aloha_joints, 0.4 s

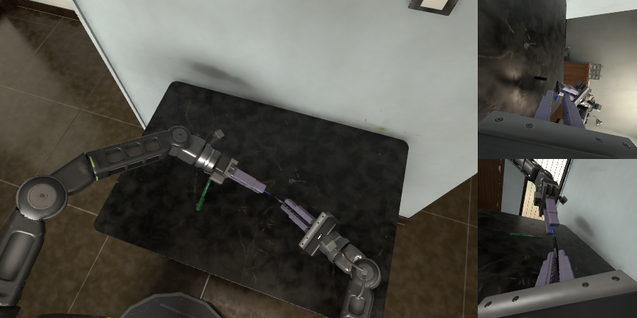R joints 81 104 99 84 127 -65 -109, 603 -270 111, 48 85 -24, 79 -30 53, 9. L joints 9 77 39 59 11 51 162, 618 -178 139, -7 -91 -40, -20 -38 90, 21. Torso joints 518. Camera 297 -273 1010, 40 18 -90, 33 -94 -4
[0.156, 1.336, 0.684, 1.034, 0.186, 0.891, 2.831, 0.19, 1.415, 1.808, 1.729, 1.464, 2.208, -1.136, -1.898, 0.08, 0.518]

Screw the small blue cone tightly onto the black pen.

[0.157, 1.334, 0.683, 1.039, 0.186, 0.889, 2.831, 0.16, 1.415, 1.808, 1.729, 1.464, 2.208, -1.136, -1.898, 0.00, 0.518]
